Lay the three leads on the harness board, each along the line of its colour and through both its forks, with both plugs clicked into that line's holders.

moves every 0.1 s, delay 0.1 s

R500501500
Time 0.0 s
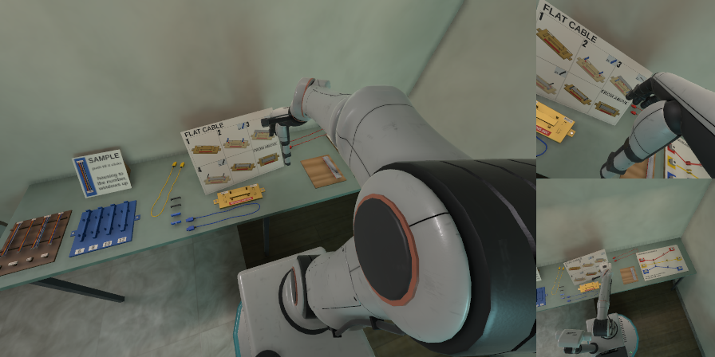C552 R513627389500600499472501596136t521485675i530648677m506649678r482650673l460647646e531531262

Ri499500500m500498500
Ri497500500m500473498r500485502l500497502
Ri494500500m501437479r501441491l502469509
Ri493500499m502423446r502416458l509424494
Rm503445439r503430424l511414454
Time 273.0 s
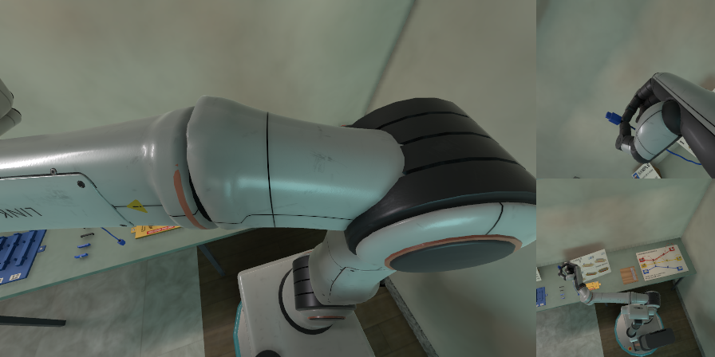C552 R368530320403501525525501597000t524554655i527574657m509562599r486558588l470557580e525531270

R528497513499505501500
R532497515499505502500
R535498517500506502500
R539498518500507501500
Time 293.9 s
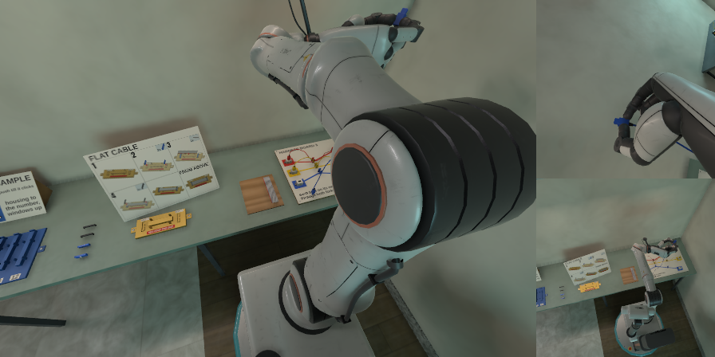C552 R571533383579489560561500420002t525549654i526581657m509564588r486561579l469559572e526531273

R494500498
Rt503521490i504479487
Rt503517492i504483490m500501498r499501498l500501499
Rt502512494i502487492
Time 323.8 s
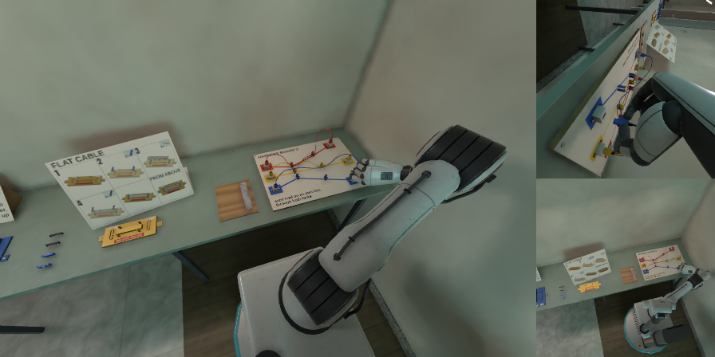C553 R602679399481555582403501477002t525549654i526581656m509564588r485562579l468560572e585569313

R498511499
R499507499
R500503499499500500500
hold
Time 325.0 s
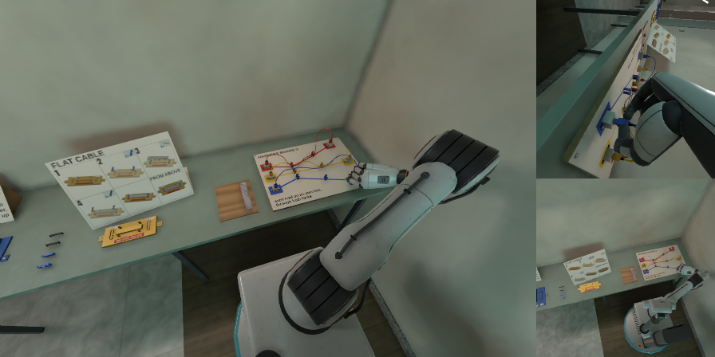C553 R602684399480556581403499476002t525549654i526581657m509564589r485562580l468560572e587573314

R499504499t502512495i502487493
R500505499t503515493i503485491
R499505500t504517492i504482489
Rt504520491i504480488
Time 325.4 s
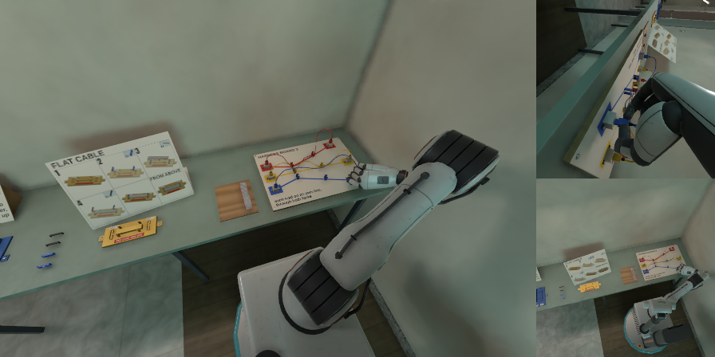C553 R602685399480555581403499476002t524549654i526581657m509564589r485562580l468560572e587573314

R500505500500500500500t505522489i505478486
Rt505524488i505476484
R500504500i505475484
hold
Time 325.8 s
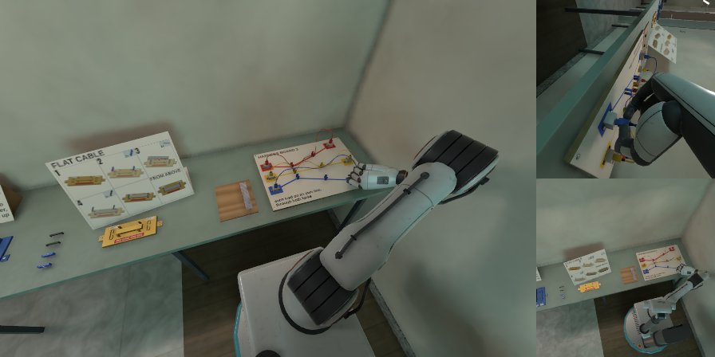C553 R602685399480555581403500476002t524549654i526581657m509564589r485562580l468560572e587573314

hold
hold
hold
hold
R500505500500500502500
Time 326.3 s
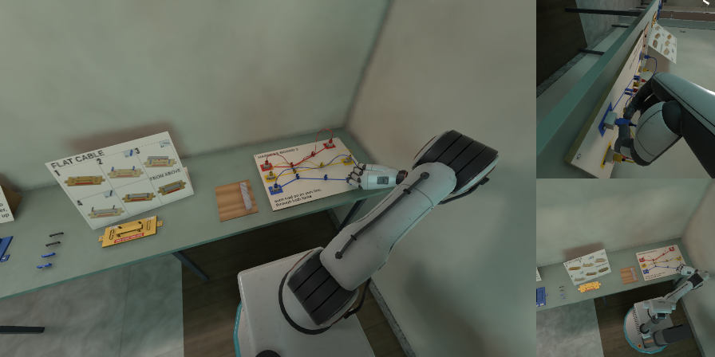C553 R602685399480555581403500476002t524549654i526581657m509564589r485562580l468560572e587573314

R500506499499500504500
R500507499499500505500
R500508500499501505500
R500509500
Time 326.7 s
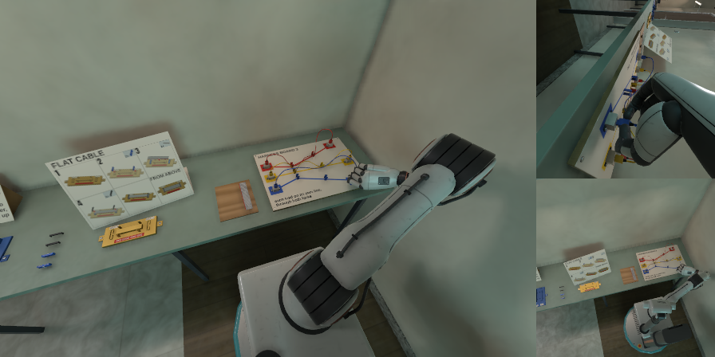C553 R602686399476555580403493476002t523549654i526581657m509564589r485562580l468560572e589577315

R499509500499500502500
R499509500t505524487
hold
hold
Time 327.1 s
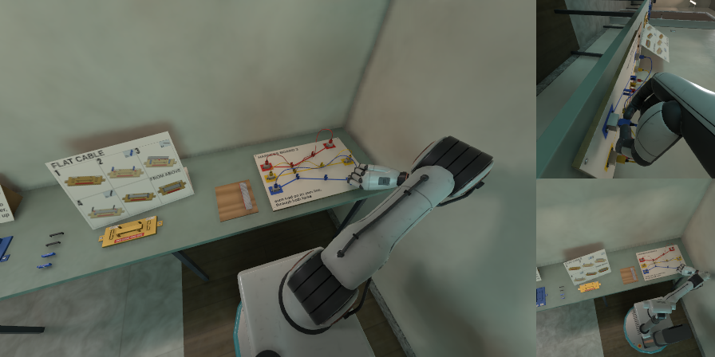C553 R602687399475556579403492476002t522550654i526581657m509564589r485562580l468560572e590578316

R499509500500501501500
R499510500
R499511499
R498511499500500502500
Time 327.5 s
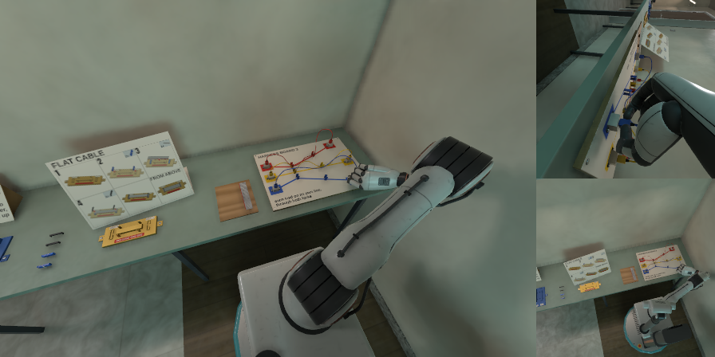C552 R602687399475555580403492476002t521550653i526581657m509564589r485562580l468560572e590578316

R498511500
hold
hold
R499505499t506518492i504481489
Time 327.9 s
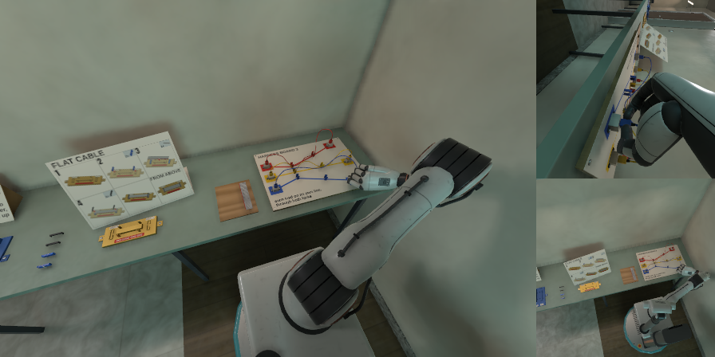C552 R602688399474555580403491476001t520550653i526581657m509564589r485562580l468560572e591579316

R499500499500500500500t502506498i501493497
R499500499t500499500i500501500l500500501
Rt500499500l500500501
R499500500t500498500i500502500l501500500
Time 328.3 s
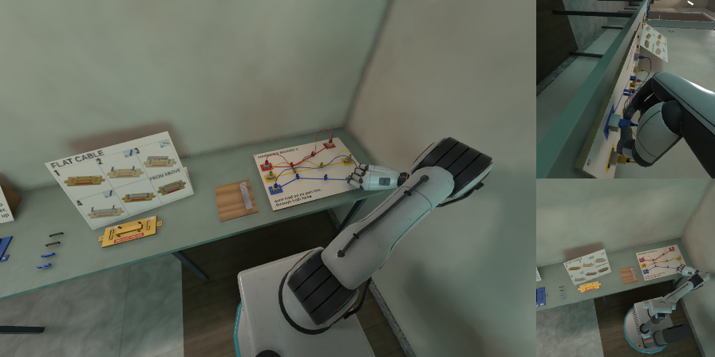C553 R602687398474555579404490475003t520548654i526582657m509564589r485562580l468560573e590579315

R500499499t500498499i500502499l501500500
R501499496t501494500i499508499m500499503r500499502l501499501
R502498492t502493501i499508500m500499508l500499502
R504497487t503496501m500499508r500498505l501498504
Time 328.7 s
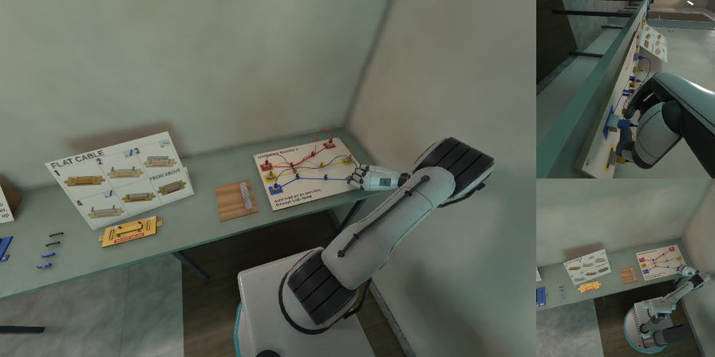C553 R602686397474555579404490476012t521543654i525589656m509563592r485561581l468559574e590578314

R506494482t503500501m500500509r500497509l501497508
R507490478t502501500m500499508l501499506
R505487477499500500500m500499507r500501505l500500504
R497490487495503502500m500500503r500500503l501500502
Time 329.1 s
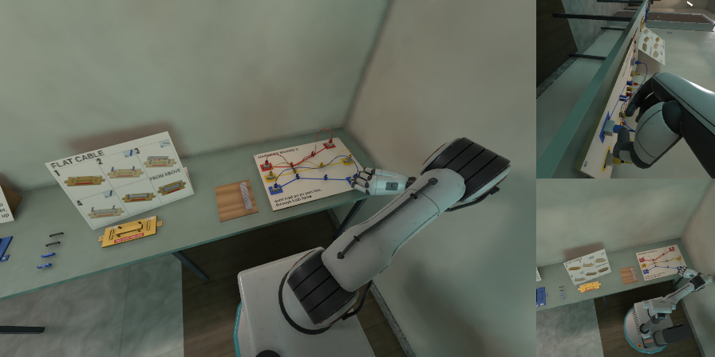C553 R605683389475555580403490476013t524542654i525591657m509562602r486558590l469557581e591575311

R486494500489506504500m500500502r500500503l501500502
R475494508482510507500r500499502l501500502
R468492510477514509500r500499502l501499502
R465491510476515509500
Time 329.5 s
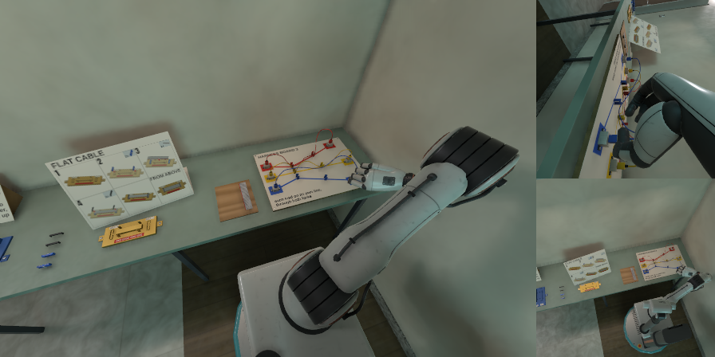C553 R598680389479569570403479491013t524542654i525591657m509562605r486558593l469557583e586567309

R464491511476516508500
R463492512476517508500
R462492512477518508500
R462492512478519508500
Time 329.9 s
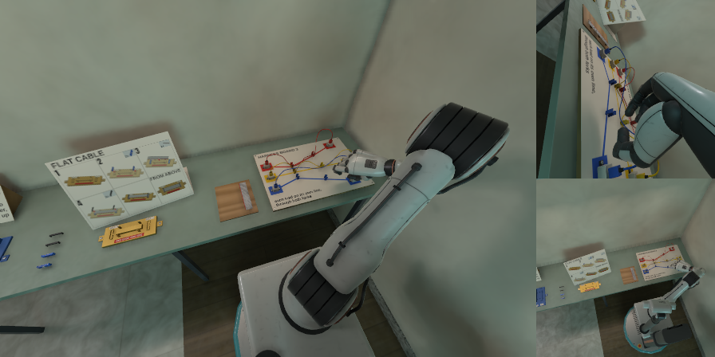C553 R582677392484588544408471526013t524542654i525591657m509562605r486557594l470555584e573557310

R462492512479520508500
R462493512480520508500
R461492513481521507500
R461493512482523507500
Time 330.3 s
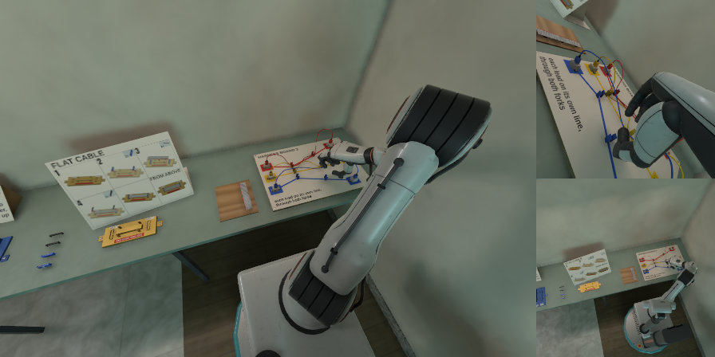C553 R563674397483597514427478565013t524542654i525591657m509562605r486557594l470555584e557548310

R460493512483524507500
R461494511485524508500
R461494511486524508500
R464496509488523507500
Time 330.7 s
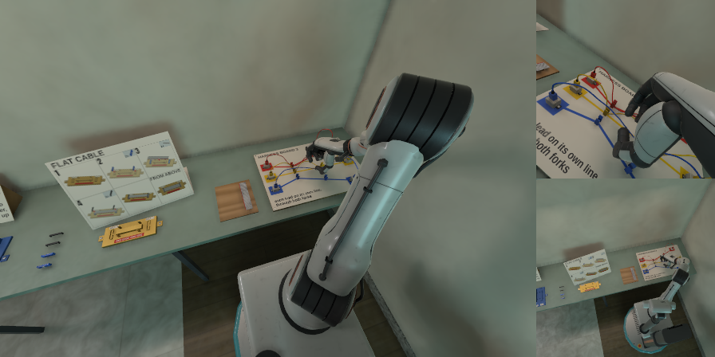C553 R548671400475597498455490589013t524542654i525591657m509562605r486557594l470555584e549544308

R469499508491521506500
R480507505495514504500
R488513502497507502500
R496511501499503501500
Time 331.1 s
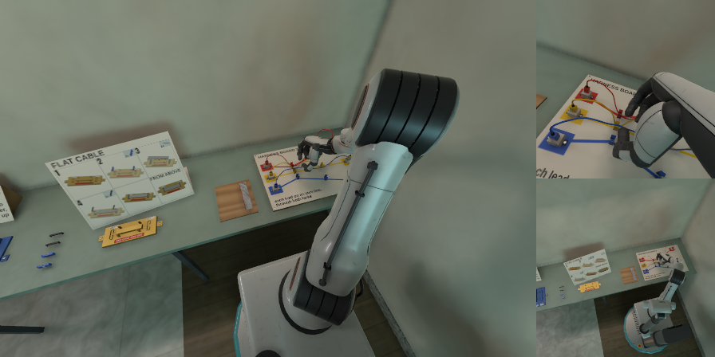C553 R536673403467594493481500598013t524542654i525591657m509562605r486557594l470555584e542542308

hold
hold
R500500499
R500502500
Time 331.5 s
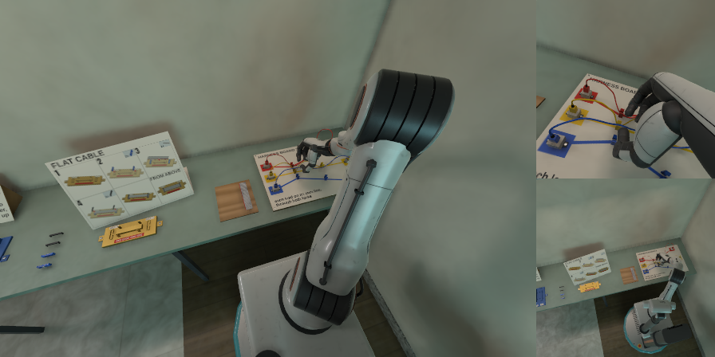C553 R535674403466594493482500598013t524542654i525591657m509562605r486557594l470555584e542543308

R502507502500497502500
R503513504500495504500
R504517505500495504500
R503518504500496504500
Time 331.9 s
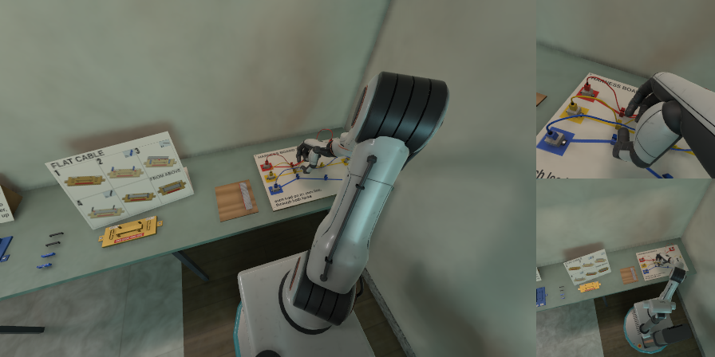C553 R536678404463592491476500597013t524542654i525591657m509562605r486557594l470555584e546547314

R502514502
R501510501
R500505500
hold
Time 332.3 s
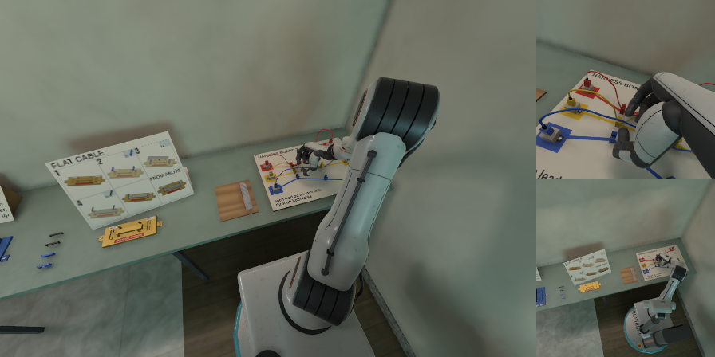C553 R537683405461591490474499597013t524542654i525591657m509562605r486557594l470555584e548550318

hold
hold
Rt500505500i500495500
hold
Ri500494499
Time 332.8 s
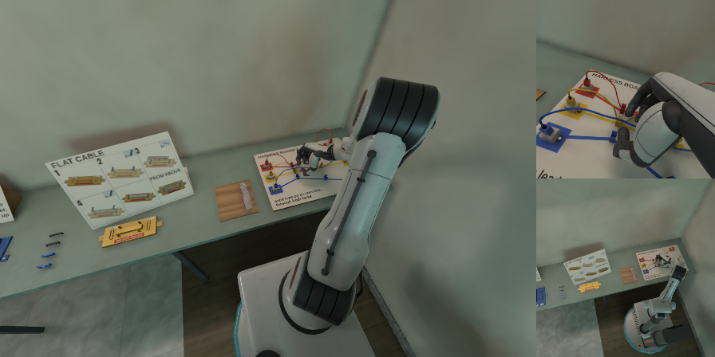C553 R537683405461592491474499597010t524544654i525589657m509562605r486557594l470555584e548550318

Rt501502500i501494499
Ri501495500
Rt500502500i500495500
Rt500503500i501495500
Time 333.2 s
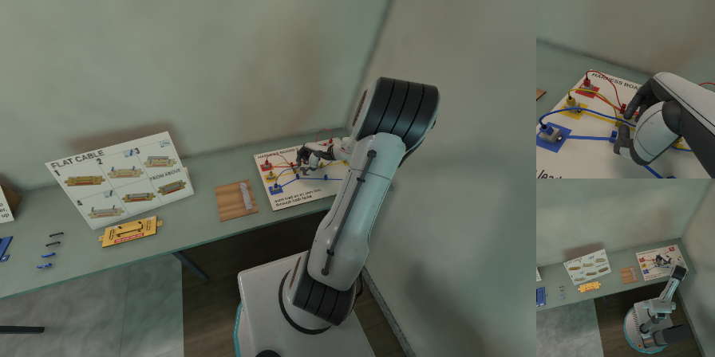C553 R537683405461592491474499597003t525548654i526583657m509562605r486557594l470555584e548550318

Rt500504500i501495500
Rt500504500i501495500
Rt500504500i500495500
Rt500504500i500495499
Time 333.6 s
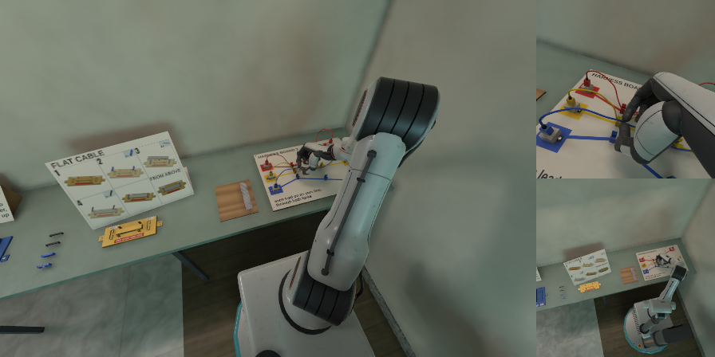C553 R537683405461592491474499597000t525552655i527576657m509562605r486557594l470555584e548550318

Rt500504500i501495499
R501502498500500499500t500504500i501496499
R503505495500500497500t500505500
R505509493501500494500i500497499
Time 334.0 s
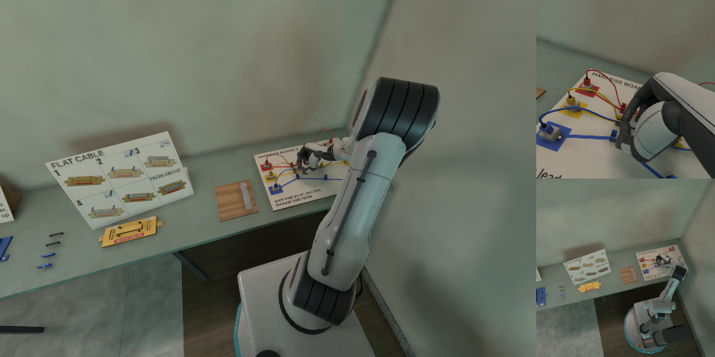C553 R537683405462592490474499597000t525555655i527573657m509562605r486557594l470555584e548549318

R505513493502500491500t500505499
R504515494502499490500t500502498i500498498
R502514497502499490500t501505497i501495497m500500498r500500498l500500498
R501510498502500492500t501508495i501492495m500499495r500500496l501500496
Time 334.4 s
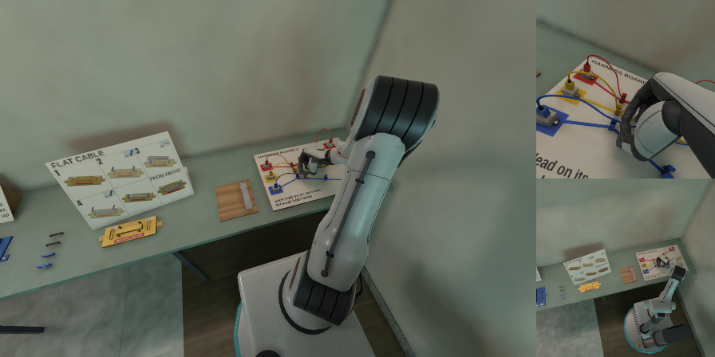C553 R540689402474596493473500596000t524556655i527573657m509562605r486557594l470555584e547548317

Rt501509495i501491495r500500496l501501496
Rm500500495r500500496l501501496
Rm500500495r500500496l501501496
Rr500501496
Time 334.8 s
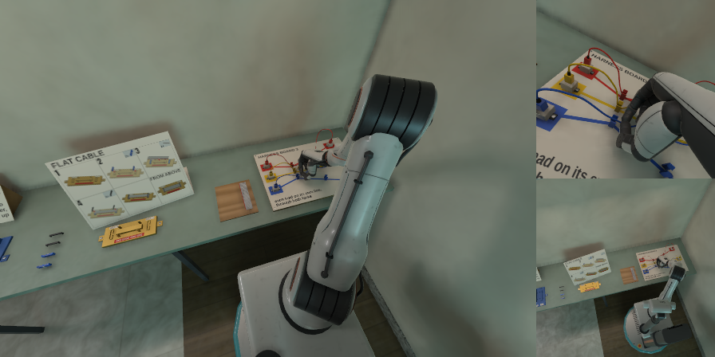C553 R540691402479598494474500596000t524556655i527573657m509561599r486557589l470556579e545548316

R499502500500501498500m500500496r500501496l500501497
R499505500501503495500m500500496r500501496l500501497
R498507499503505492500m500500496r500501496l500501497
R497508499503505490500m500500496r500501496l500501497
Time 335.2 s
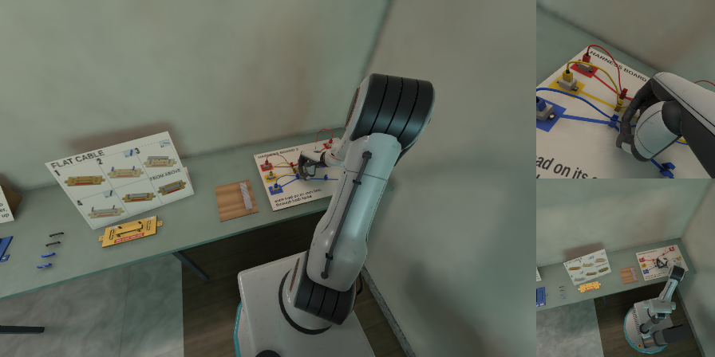C553 R540692402484599496477500597000t524556655i527573657m510561594r486558584l470558575e544547316

R497507499503505489500m500501497
R498506498502504490500r499502498l500501499
R498505496501502493500m500502498l500501499
Rr499502499
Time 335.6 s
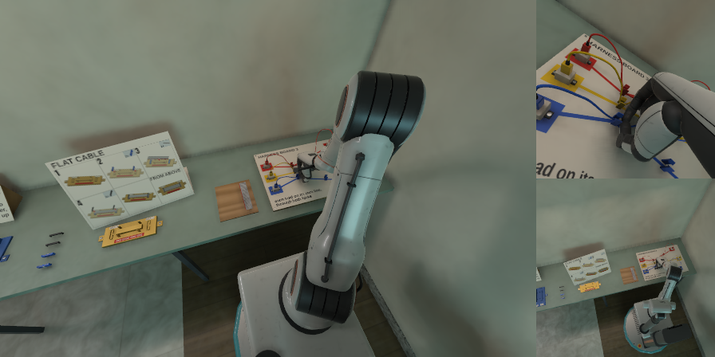C553 R540695402499600500483500599000t524556655i527573657m510563590r486560580l469559572e538545314

R499502499500500498500
R500501500
hold
hold
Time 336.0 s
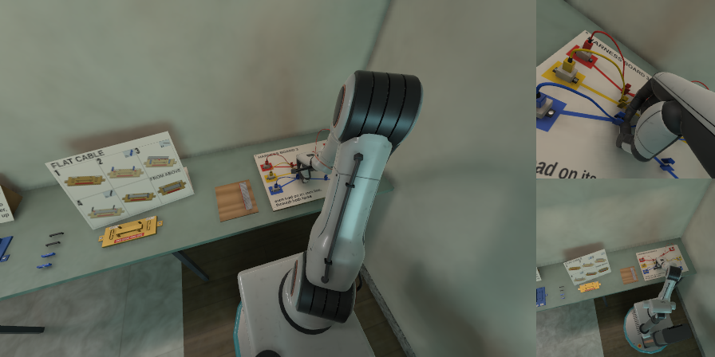C553 R540695401501600500483500599000t524556655i527573657m510564589r485561580l469560572e538545314

R502500500t501507496i501494496m499500501r500500501l501499501
R503499500t501499498i500503498m499501505r500499502l502497503
R503500500t500490499i498513499m499499512r500497509l501497506
R502500500t500487500i498516500m500498513r500498507l501497511
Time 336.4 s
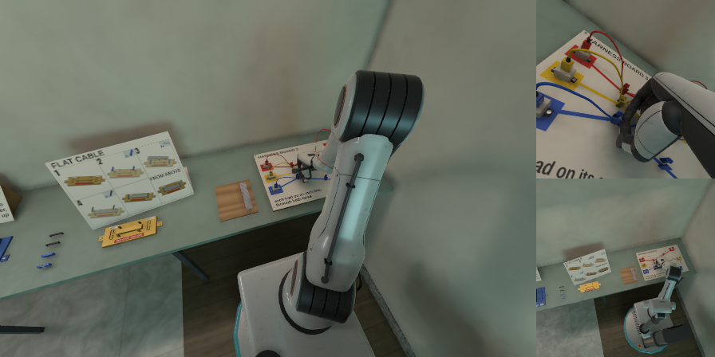C553 R541694402500600500483500599000t525554654i526577655m509564594r486559583l470557575e538545314

R501498500r500499505
R500494500m500499505r500500503
R501486500m500500503r500500503
R504477500r500500503
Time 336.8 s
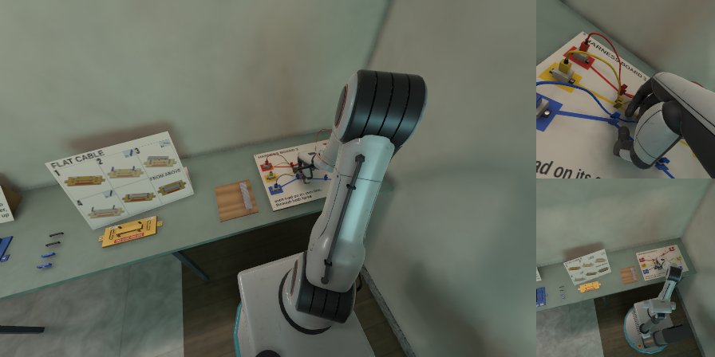C553 R541692402500600500483500599011t524544655i525589656m509562604r486558589l470555584e538544313

R512474503r500500503
R522477506500500501500r500500503
R535484510500499504500r500499502
R545491513499498506500
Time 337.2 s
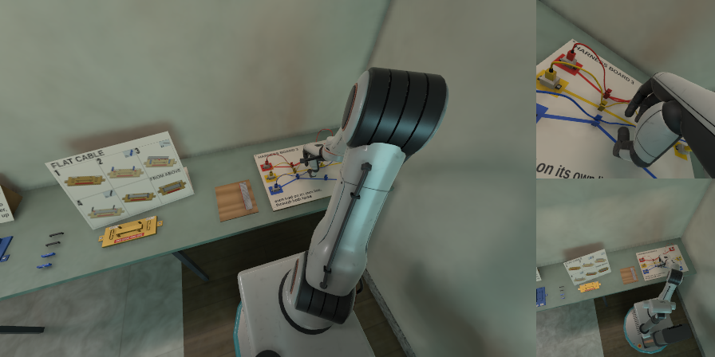C553 R548681404499600501483499599011t524543655i525590657m509562605r486558593l470555584e538541306

R550494515498497507500
R546495514498496506500
R529497508
hold
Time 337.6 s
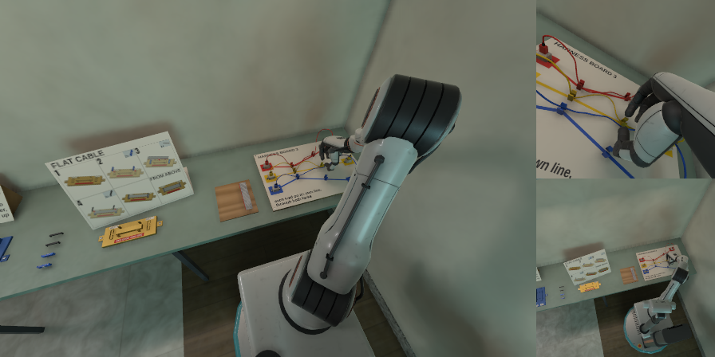C553 R568678410490599498478500598011t524543655i525590657m509562605r486557594l470555584e549546312

R499500500
R499500500
R498503500t500503500i500497500
R489514505501501495500t500505500i500495500
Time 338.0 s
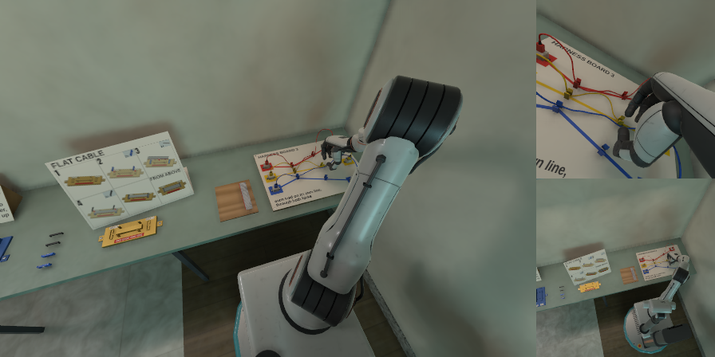C553 R568678410490599498478500598011t524543655i525590657m509562605r486557594l470555584e550547312

R480527509502503491500
R478532510503505490500t500499500i500499500
R483530508502505490500t500501499i500498499m500500499r500500499l500500499
R490524505501504492500t500499500i500498500m499500500r500500501l500500501
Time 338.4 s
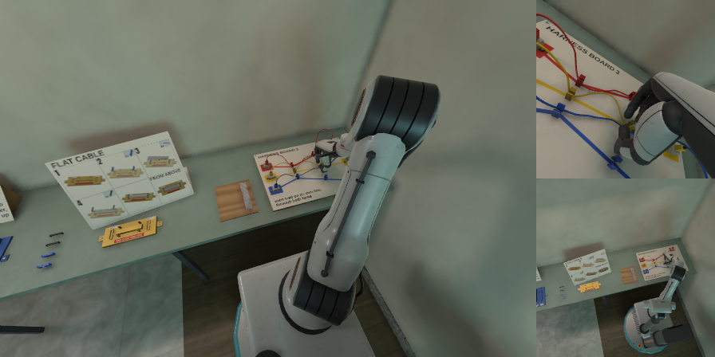C553 R562689414502600501483500599006t524547655i525586657m509562605r486557594l470555584e547548316

R496517501501503495500i500498499r500501500l500500501
R501509498501502497500t501503499i501496499m500500498r500501498l501501498
R504504498501502499500t500501500i500499500m500500501r500500499l501500500
R505502498501502500500t500503499i500497499m500500499r500500499l501500499
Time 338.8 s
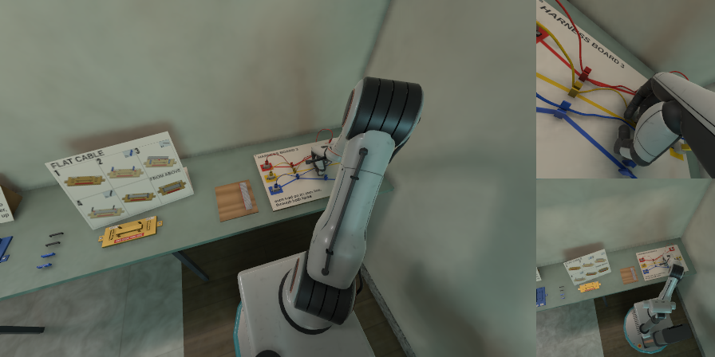C553 R561695415509600501487500599003t525548654i526583656m509561604r486558592l470556583e544550320

R504502497500502500500t500500501i500501501m500501502r500499502l500500501
R502501498m500501501r500500501l500500501
hold
hold
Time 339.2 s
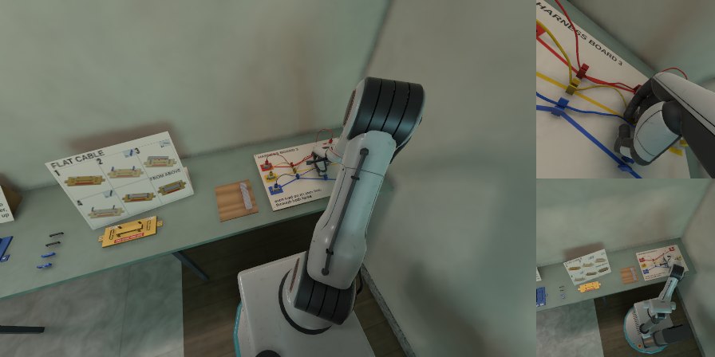C553 R562695414509600501489500599003t524549655i526584657m509562605r486557594l470555584e545550320

hold
R500502499
R500503499
R500503499i499500500
R500501499
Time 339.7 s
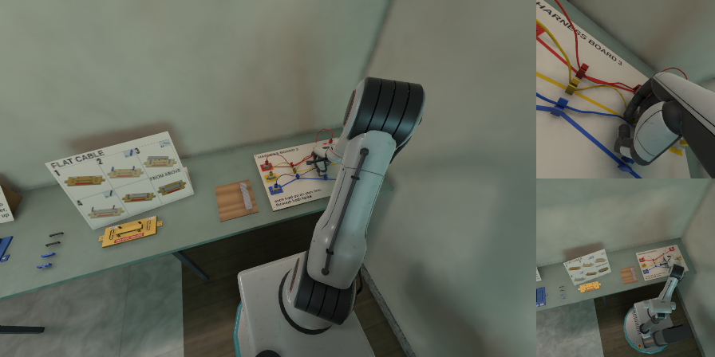C553 R562695414509600501490500599003t524549655i526584656m509562605r486557594l470555585e545551320

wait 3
Ri500501500
hold
R499501500t500504500i500497500
Rt500505500i500495500
Rt500505500
